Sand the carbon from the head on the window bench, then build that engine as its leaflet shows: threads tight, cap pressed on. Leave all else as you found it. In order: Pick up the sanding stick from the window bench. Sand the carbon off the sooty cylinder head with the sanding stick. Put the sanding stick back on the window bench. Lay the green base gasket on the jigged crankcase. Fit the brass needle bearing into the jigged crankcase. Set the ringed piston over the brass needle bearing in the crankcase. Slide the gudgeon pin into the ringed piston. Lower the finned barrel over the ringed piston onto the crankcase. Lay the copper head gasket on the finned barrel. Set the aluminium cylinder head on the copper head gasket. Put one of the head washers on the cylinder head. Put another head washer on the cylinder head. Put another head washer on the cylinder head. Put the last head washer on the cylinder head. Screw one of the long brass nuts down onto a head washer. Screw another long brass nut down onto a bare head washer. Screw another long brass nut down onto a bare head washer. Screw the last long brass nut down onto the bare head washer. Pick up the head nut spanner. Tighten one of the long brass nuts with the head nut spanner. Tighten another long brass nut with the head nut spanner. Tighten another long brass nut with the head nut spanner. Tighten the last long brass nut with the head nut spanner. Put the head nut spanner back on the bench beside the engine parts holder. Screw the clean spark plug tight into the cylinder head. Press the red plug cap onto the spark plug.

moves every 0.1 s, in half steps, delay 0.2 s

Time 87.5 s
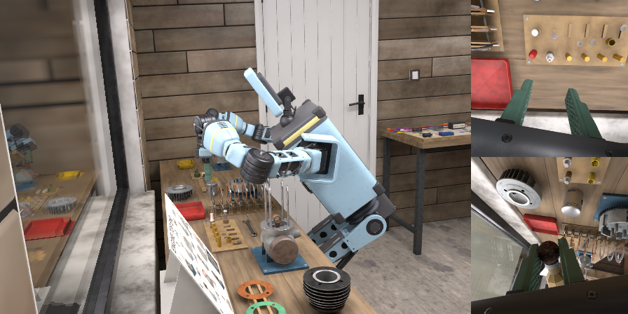C513 R454610808486564425590540517024e531607860 L468613656500600500499500400044e513587602

R500478500e493500490 L500478500e493502508
R500464500e490494487 L501466502e498488507
R501456502e487490483 L501456502e498472507
R501450502501500502500e485482481 L502450499e502462506
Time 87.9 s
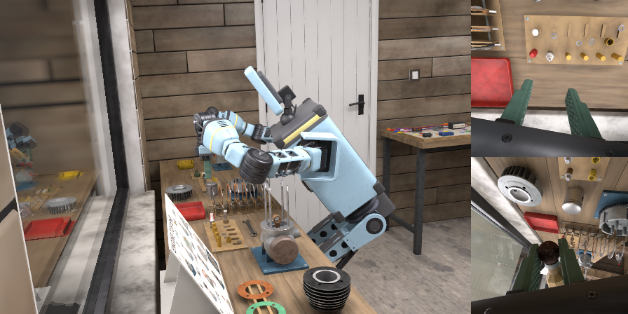C513 R454606809486564425590540517024e530607859 L468609656500600500499500400044e513587603

R500452500e489474486 L500452500e505456504
R499462498e493474488 L500460500e504460502
R499462498e493472488 L500460500e504460502
R500458500e494470489 L500458500500500503500e504458502
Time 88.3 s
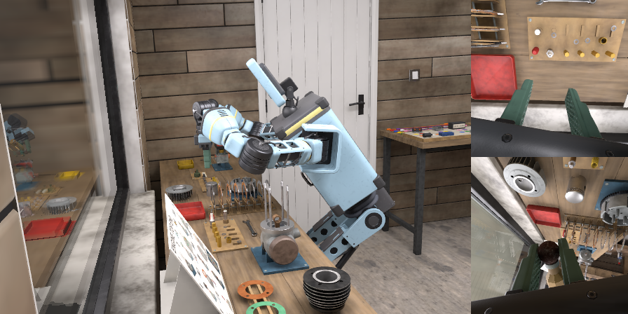C513 R454596809485564425590541518024e527603856 L468599656500600500499500400044e513579604

R500462500e496472491 L500462500e504462502
R500466500e496474491 L500468500500500500500e504466502
R500464500e496472491 L500466500e502464503
R500464500e497472490 L500466500e502464503
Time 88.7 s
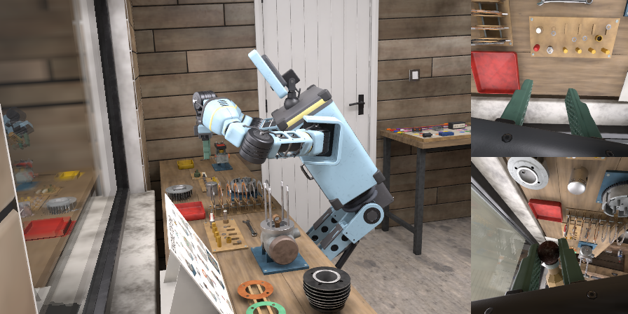C513 R454587809485564425590541518024e526597853 L468590656499600500499500400044e514571605

R502462499e496470488 L500462500e502462503
R500462500e496468488 L500460500e504460502
R499464498e495468486 L500462500e505460504
R500470500499500498500e497470487 L498470501e507464502
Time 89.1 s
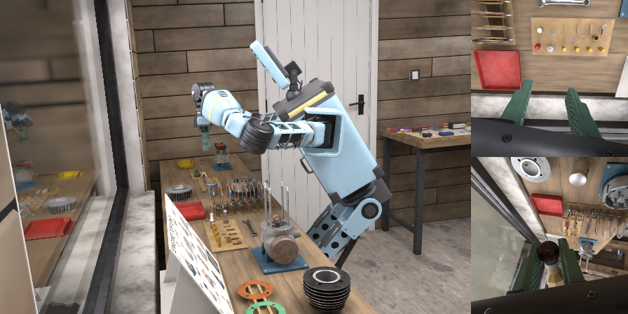C513 R454579809485564425590541518024e525590851 L468582656499600500499500400044e514563605

R500484500e500482487 L497484500e506474501
R497498500e497498490 L499498498500500497500
R497504500
R500500500 L500500500
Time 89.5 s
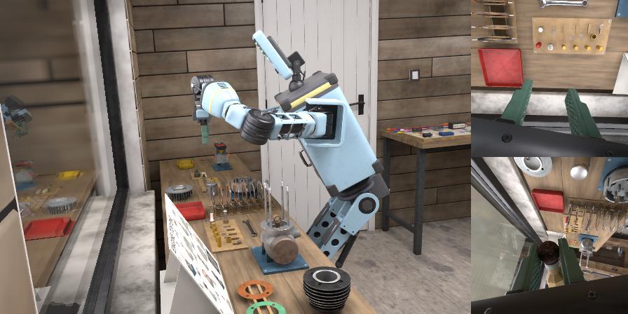C513 R454573809486564425590541517024e524584848 L468576656500600500499500400044e515555606

R503494500500500500500
hold
R500498500
B500502501
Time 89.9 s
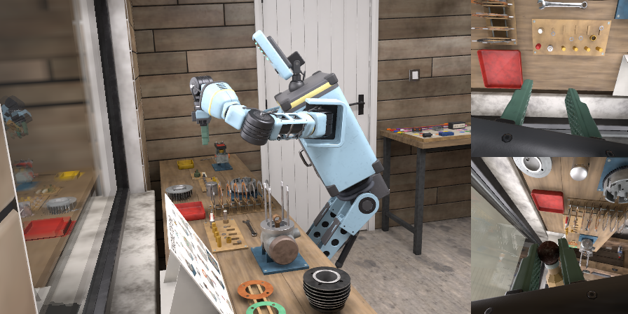C513 R454574809486564425590540517024e524585847 L468577656501600500499500400044e515555606

B500504502
B499507503
B499510504
B499512505
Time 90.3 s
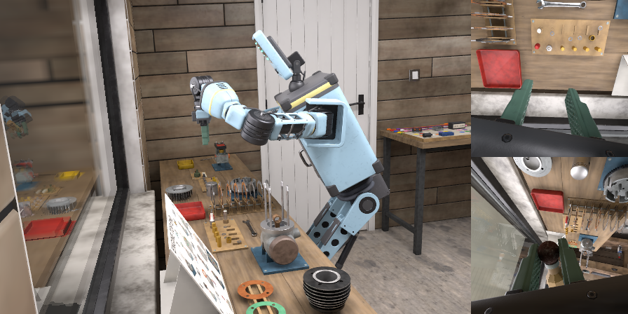C513 R454574807486564424590540518024e524585846 L468577655501600500499500400044e516555605

B499515506
L500500500 B499517507
B498520509
B498522510
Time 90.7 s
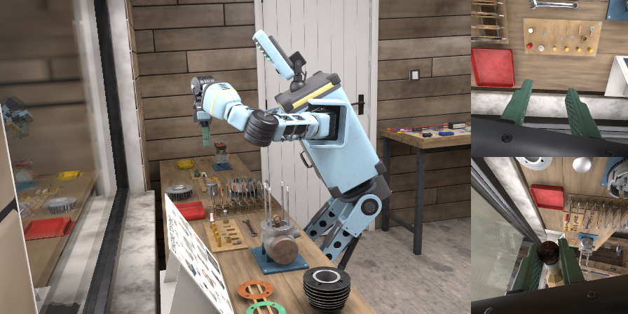C513 R453574799488564424590540519024e522585840 L470577647501600500501500400044e518555599

B498524511
B498526511
B498529512
B498530513
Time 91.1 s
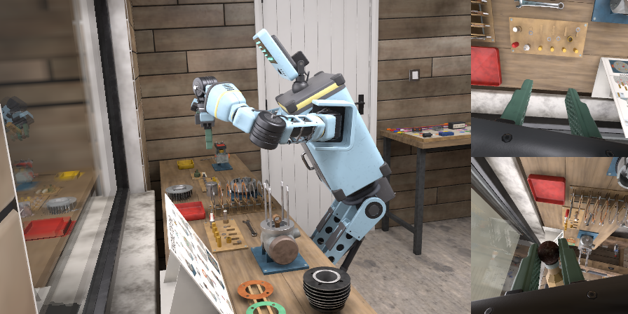C513 R451574784490564424589540522024e519585828 L473577633501600500504500400044e522555587

B497532514
B497533514
B497535515
B497536516
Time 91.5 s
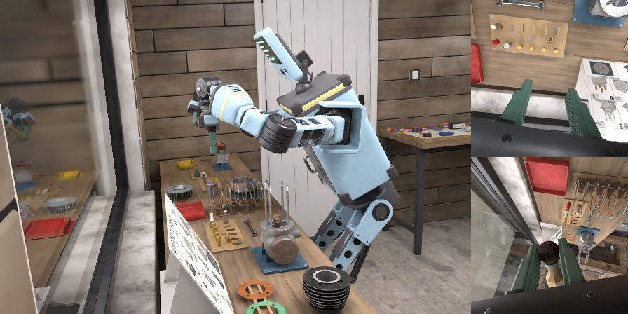C513 R450574765493564424588540526024e516585812 L478577615501600500508500400044e529555571

B497537516
B496538516
B496538516
B497538517
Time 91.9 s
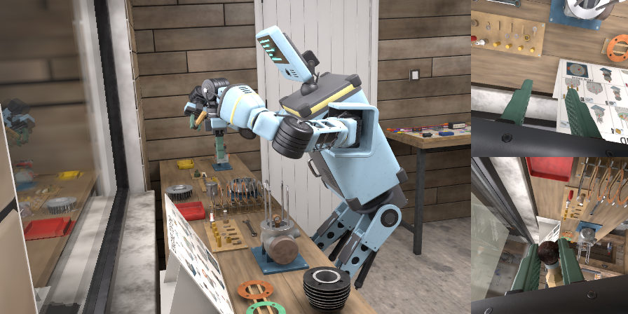C513 R449574741497564423587540530024e514585792 L485577593501600500513500401044e538555552

B497539517
B496539517
B496539517
B497539517
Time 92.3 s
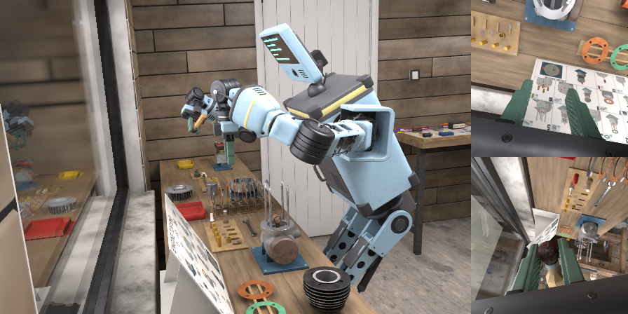C513 R450574717501564423585540534024e512585771 L493577570501600500518500402044e548555532

B497539516
B497538516
B497536516
B497535515
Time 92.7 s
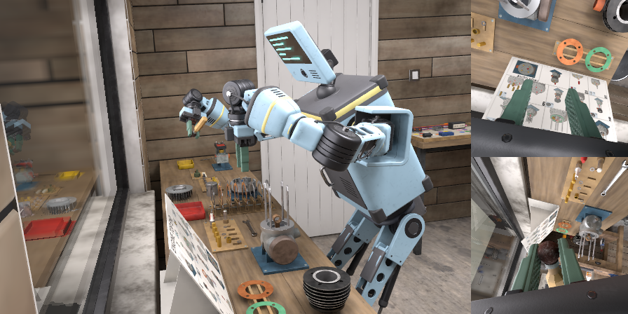C513 R452574692505564423583540539024e511585750 L503577548500600500523500403044e560555513

B497534514
B497533514
B497532514
B497530513
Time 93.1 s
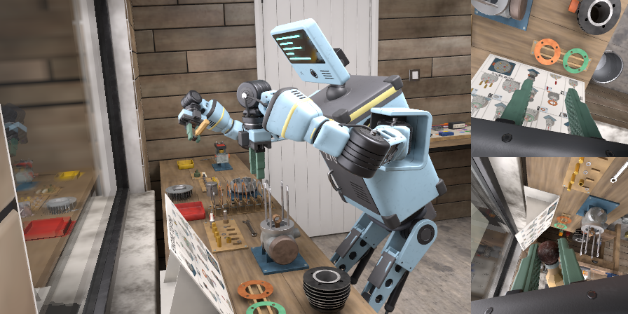C513 R455574670508564424581540542024e511585730 L513577529500600500527500404044e571555496

B497528512
B498526511
B498523510
B498521510
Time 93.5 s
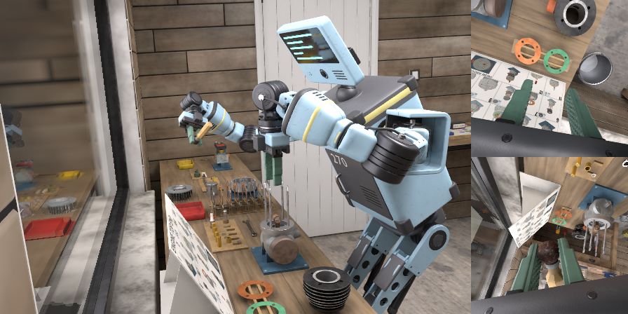C513 R459574652511564424579540546024e512585713 L522577513500600500531500405044e582555482

B499519509
B499517507
B499514506
B499511505
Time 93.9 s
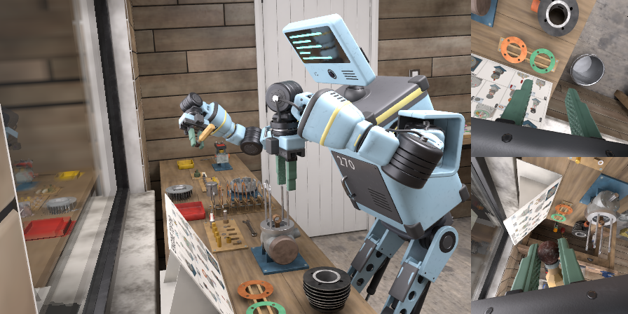C513 R462574639513564424578540548024e513585701 L528577501500600500534500406044e589555472

B499509504
B499507502
hold
hold
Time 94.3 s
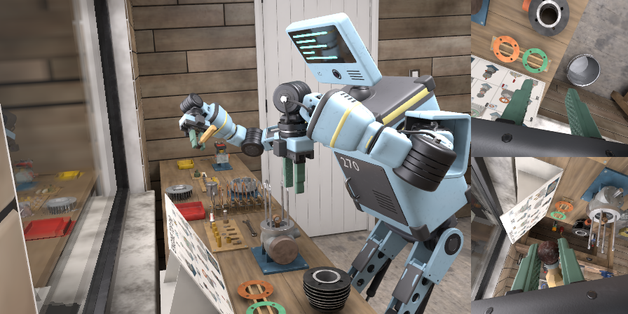C513 R463574632514564425577540549024e514585695 L532577496500600500535500406044e594555467

hold
hold
hold
hold
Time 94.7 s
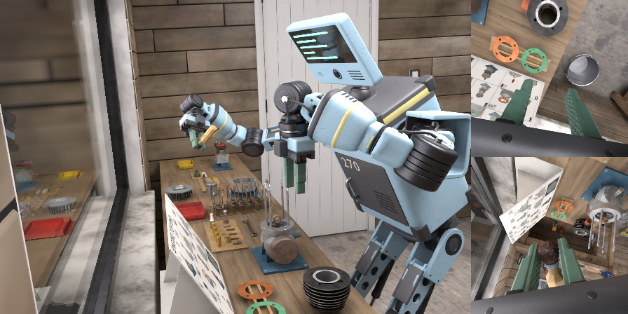C513 R463574632514564425577540549024e514585694 L532577496500600500535500406044e594555466

hold
hold
R491534512512508493500e508494517
R483572521526516488500e511494524
R476600531533524485500e511504517
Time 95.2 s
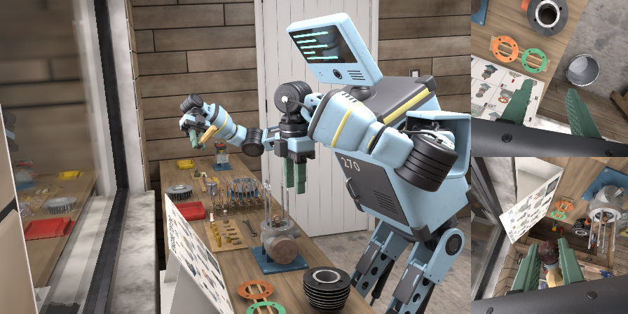C513 R463574632514564425577540549024e514585694 L532577496500600500535500406044e594555466

R472618536539530482500e506510508
R470624540542532483500
R470626540545534486500
R469624539544538489500
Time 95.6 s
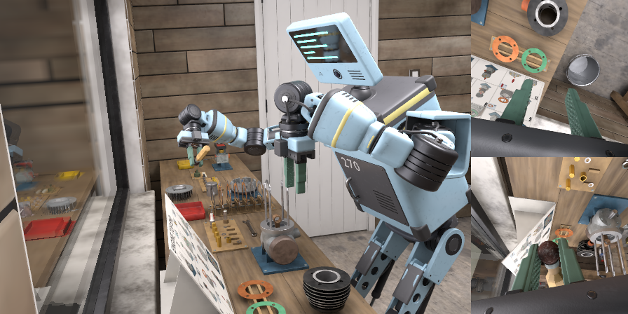C513 R458594638511579440589519542024e517585697 L532577496500600500535500406044e594555466

R468622540543538490500
R469622541541538494500
R470622540542540498500
R472614539538538501500
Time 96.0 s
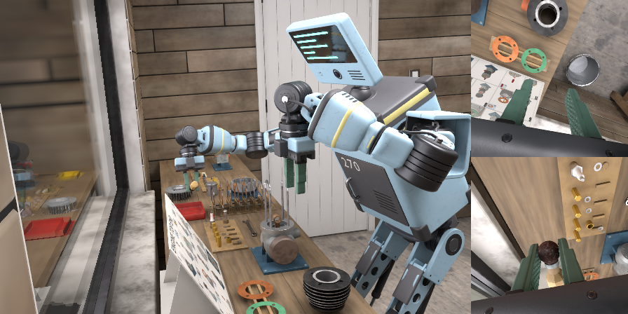C513 R451622647507594466598500518024e517589695 L532577495500600500535500406044e594555466

R474606535535534503500
R481590525525526503500
R490574513514516502500
R496552505507506502500
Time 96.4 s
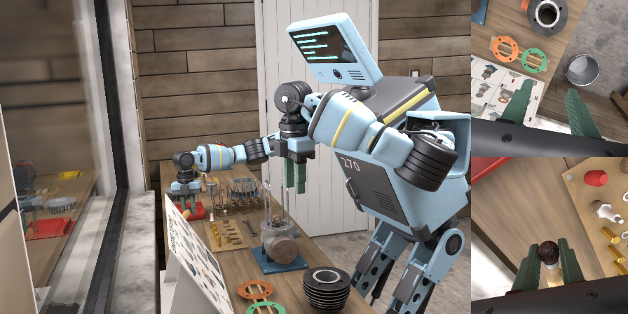C513 R445648655502600493599498489024e516595688 L532577496500600500535500406044e594555466

R500536500
R500526500
R500522500
R499512498
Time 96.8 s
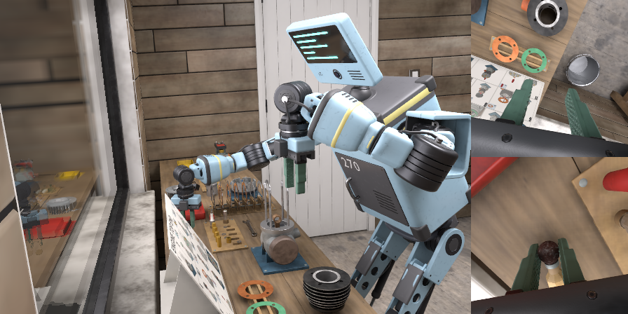C513 R443660657500600500598500481024e516599683 L532577496500600500535500406044e594555466

hold
hold
hold
R500502500499500498518 L491532502513480500540e512510493
R500498500 L480566503526460501540e519530488
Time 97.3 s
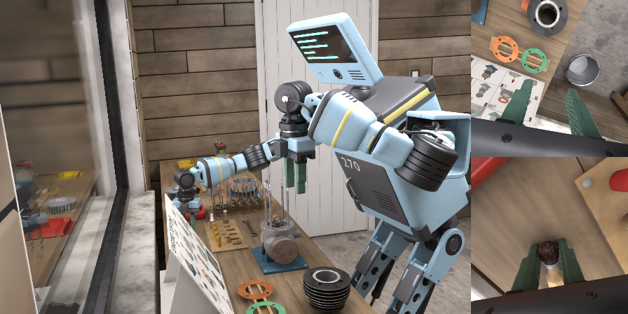C513 R443663657500600500598500481024e516600682 L532577496500600500535500406044e594555466

R499478498 L471592502537446499540e526548485
R499452496500502500500 L468604504545436496540e526562488
R512440489500506503500 L467608503548432491536e524566492
R529448475497514502500 L467612503549432485500e520568497
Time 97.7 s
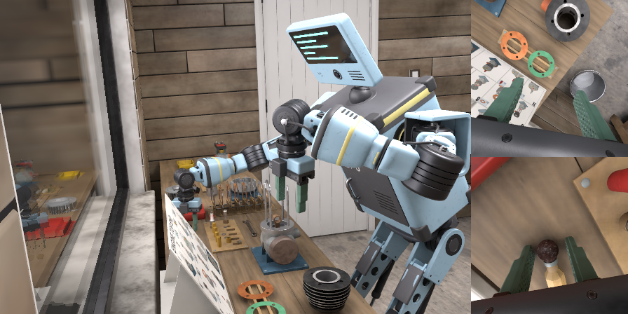C513 R443662657501600500598499482042e516599683 L528590496498599517558515420074e598561464

R550456457495526504500 L465614504550434480500e510564503
R567460439492534506500 L465612504551438474500
R583476427492538506500 L467610503551442468500
R585486423491538504500 L468604501550448467500
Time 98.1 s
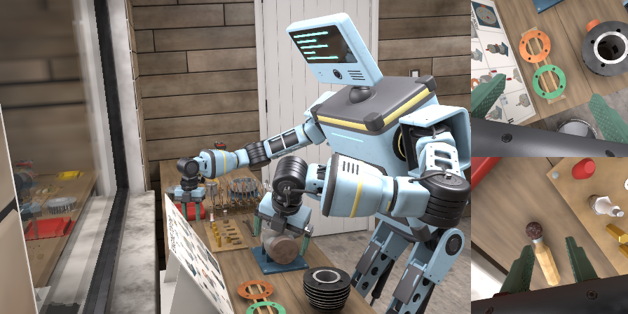C513 R449649651497600498596502470042e518598690 L521614497492587549591527468110e602575463

R587494423491538504500 L473596501543460470500
R584498426490538503500 L478582501531472479500
R576500432490534503500 L488564501516484488500
R565500443491530502500 L498548501
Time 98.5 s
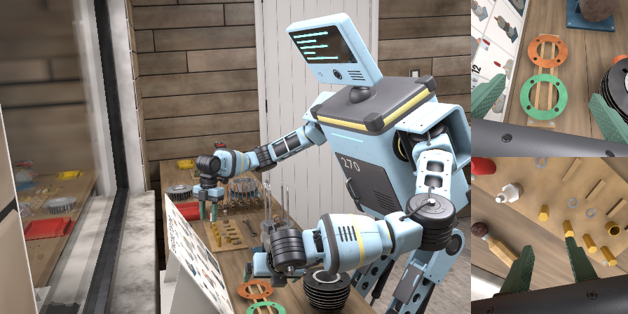C513 R468646635491599493583504445042e524605695 L515637498487567573599506512110e597590469

R550498454493522500500 L500526500500500500500
R536500468496516501500
R519500483497508500500 L500500500
hold
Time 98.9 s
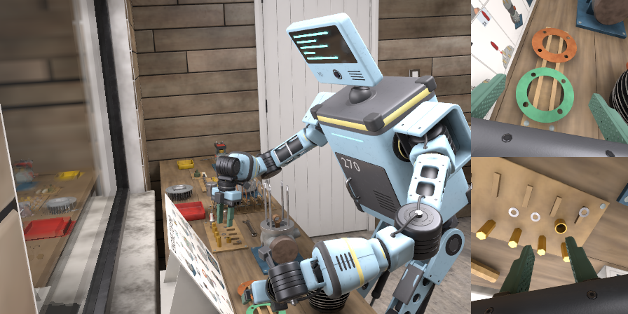C513 R482645623487599489569501427042e528611693 L513648498485562577598500520110e594596473

hold
R500500500500500500500
hold
L500504503
L498520514e494502505
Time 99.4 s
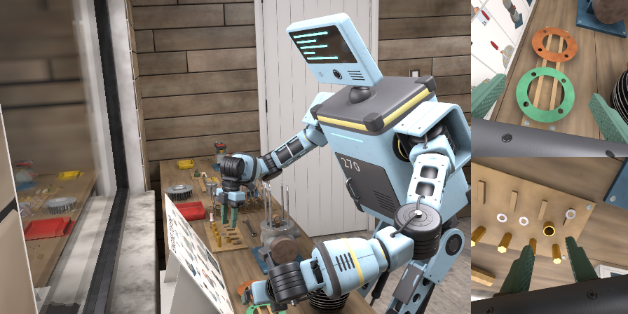C513 R485645620487598489566500425042e528612692 L513648498485562577598500519110e594596473

L497538525
L495542529500502500500
L497540525
L496530518
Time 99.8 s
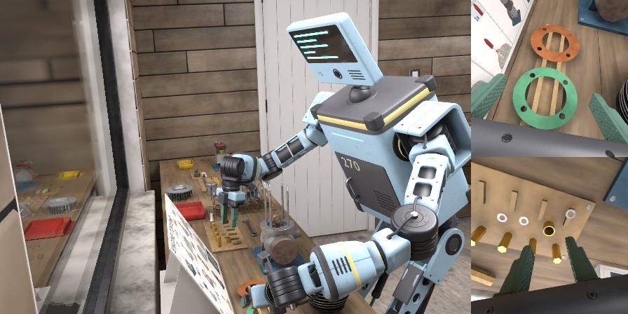C513 R485645620487598489566500425042e528612692 L513653502485562577598500519110e593597474

L500524510
L499518506
L498516501
hold
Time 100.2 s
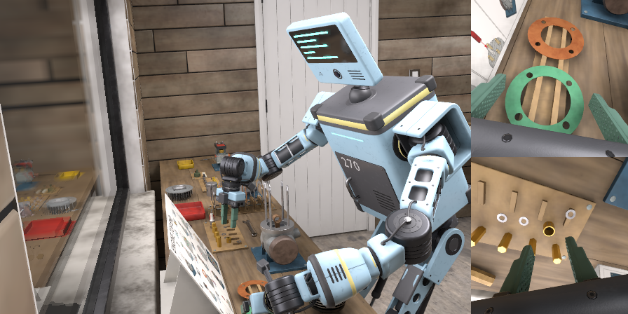C513 R485645620487599489566500425042e528612692 L513659505486562577598500518110e592600477

hold
L500500500500500500497
L500500500500500500496
L500500500
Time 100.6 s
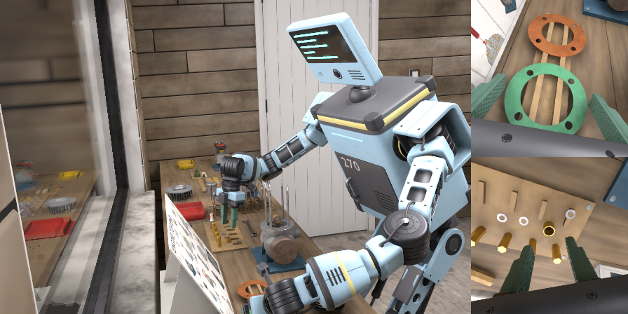C513 R485645620487598489566500425042e528612692 L512661505486562577598500518110e591601478

L500500500500500500497
hold
hold
hold
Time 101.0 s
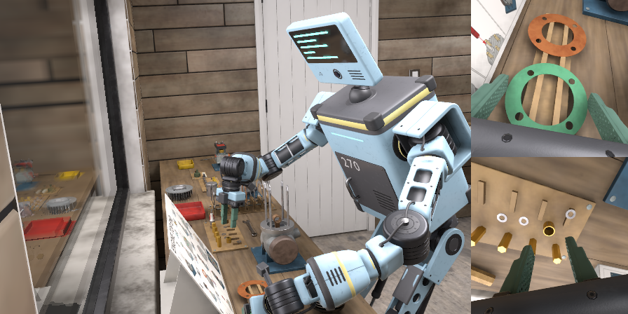C513 R485645620487598489566500425042e528612692 L512661505486562577598500518104e591601478

hold
L502470506
L503438518
R500500500 L507422542
L512418569e530470467
L515410582e525466471
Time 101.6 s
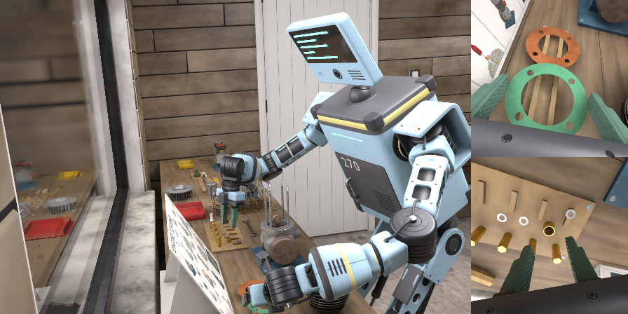C513 R485645620487598489566500425042e528612692 L513652508485562577598500519104e594599475

L516406583e516468478
L516404583e506470485
L516404583503500500500e500470490
L516404583e491468494
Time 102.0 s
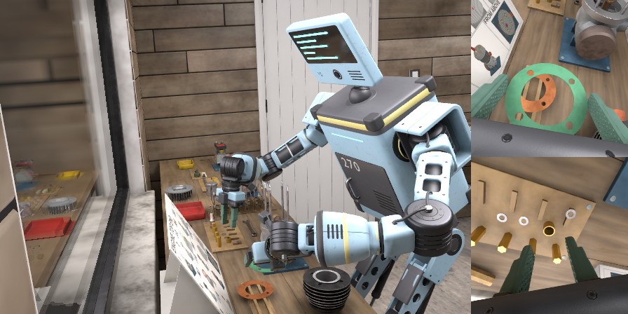C513 R485646620487598489566500425042e528612692 L516633526485562577598500519104e599592469

L517406585e480464497
L515408586e472468503
L517410588e464468509
L518412592
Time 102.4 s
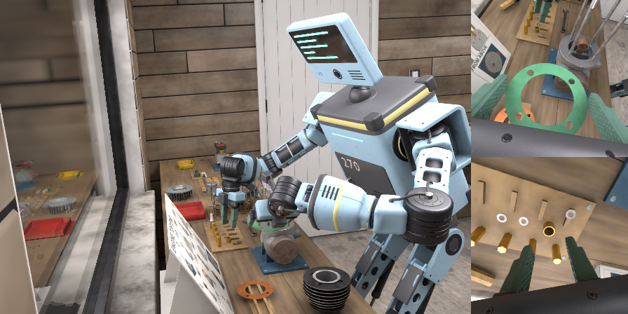C513 R485646620487599489566500425042e528612692 L519612544485562577598500519104e597585467

L518420597
L519432604
L520448608
L519480601
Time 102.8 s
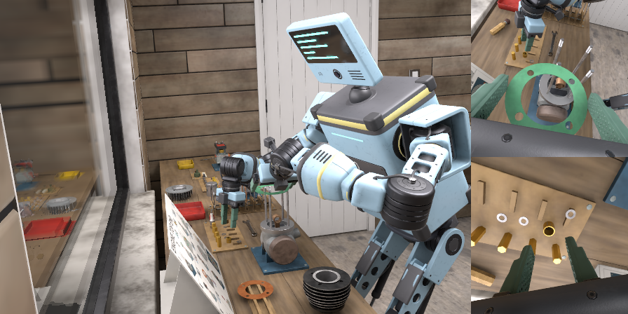C513 R485646620487599489566500425042e528612692 L523593565484562577598500519104e588577470

L517510588e455492537
L512528562e473502523
L507532535
L504522515
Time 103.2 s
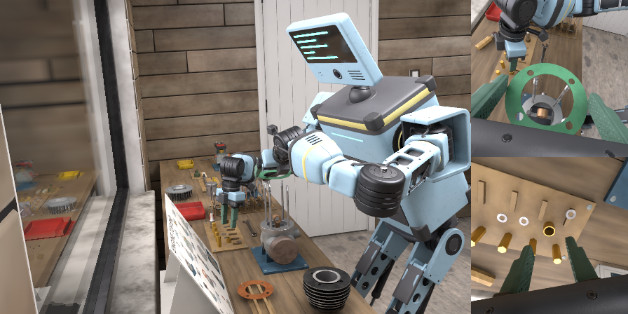C513 R485646620487599489566500425042e528612692 L527591586485562577598500519104e576573479

hold
hold
hold
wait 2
L499500498
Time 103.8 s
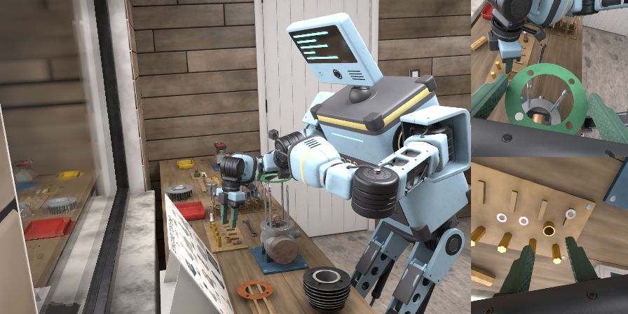C513 R485645620487598489566500425042e528612692 L527595589484562577598500519104e574574481

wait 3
L502508499
L502514496
L502516496500498500500
L502516496
L502514496
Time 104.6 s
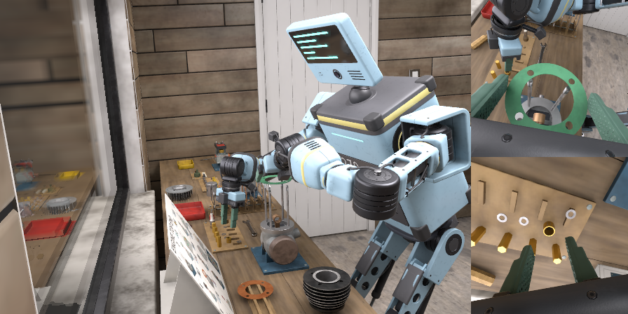C513 R485646620487598489566500425042e528612692 L528596588484562577598500519104e574575480

L502512499499500498500
L500512500
L498512501
L500514500
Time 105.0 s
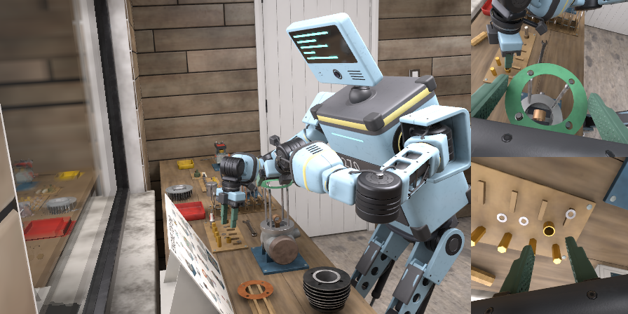C513 R485645620487598489566500425042e528612692 L528599587484562577598500520104e575577480

L500518500
L500526500
L500530500
L499532498
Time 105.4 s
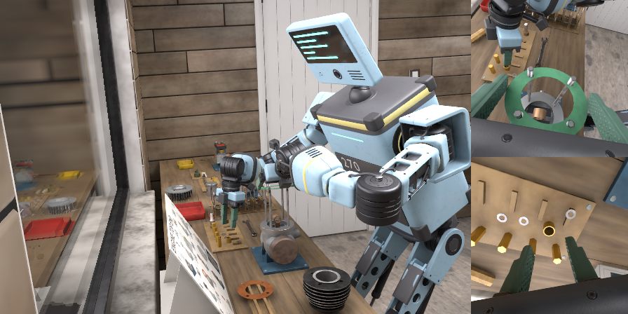C513 R485645620487598489566500425042e528612692 L528602588484562577598500520104e575579480

L499532498
L500520500
hold
hold
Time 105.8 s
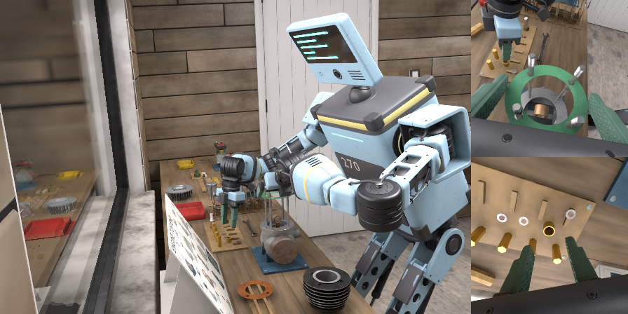C513 R485645620487598489566500425042e528612692 L528609588484562577598500520104e577583480

hold
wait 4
L500518500
L500538500
L500548500e506516501
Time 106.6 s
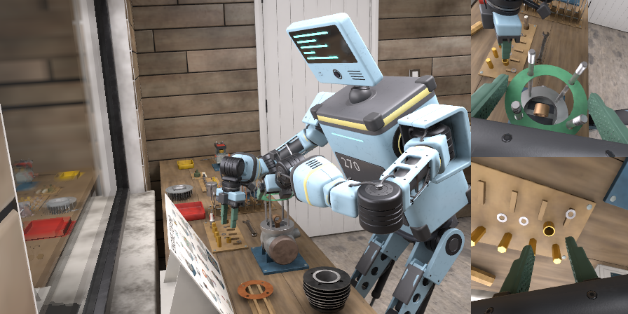C513 R485645620487598489566500425042e528612692 L528610588484562577598500520104e577583480

L498548501e504516502
L497546500
L500544500500502500500
L500542500
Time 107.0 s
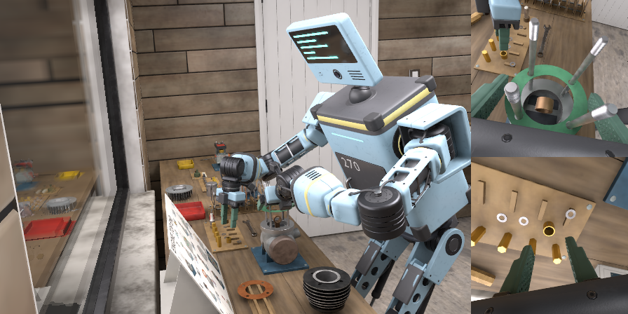C513 R485646620487599489566500425042e528612692 L528621588484562577598500520104e578587481

L500540500
L500524500
hold
hold
